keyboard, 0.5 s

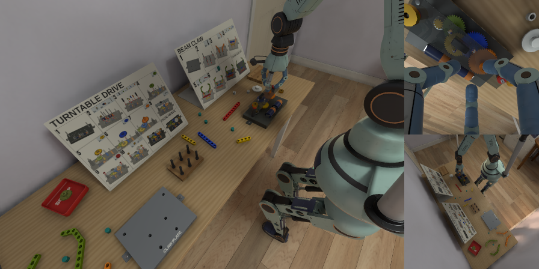R 264 510 697, -1 100 0, 52 1 85, 35, tips 0 -25 147, 22 13 147, -22 13 147. Base. Camera 1355, -5 76 65, 100 6 0

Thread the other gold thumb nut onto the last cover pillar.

> d71 f6 w72 q38 x1
